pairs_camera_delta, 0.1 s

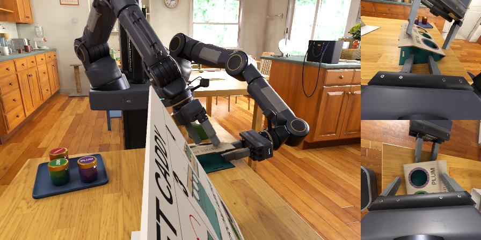R 72 60 708, 51 85 12, 33 -7 -94, 110. L 129 98 709, -95 27 -13, -21 -31 93, 38. Camera 1131, 1 -95 -32

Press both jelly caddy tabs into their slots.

R: position x=+0 y=+2 z=+0 rotation rx=+0.3 ry=-0.1 rz=+0.1 | L: position x=-1 y=+0 z=+2 rotation rx=+1.6 ry=+0.9 rz=-2.6 grip=-1
